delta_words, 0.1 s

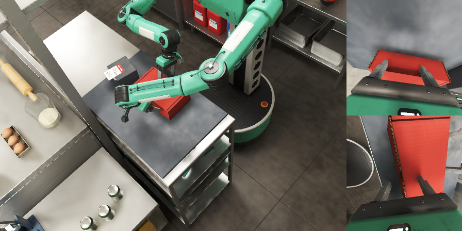R -198 1191 937, -21 95 -23, -64 -31 -70, 75. L -273 1199 788, 33 88 34, -73 2 68, 90. Base. Camera 2161, -12 85 51, 99 14 0

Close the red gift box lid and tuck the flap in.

R down 5 away 1 tipaway 0 close 1 L right 0 B500500500
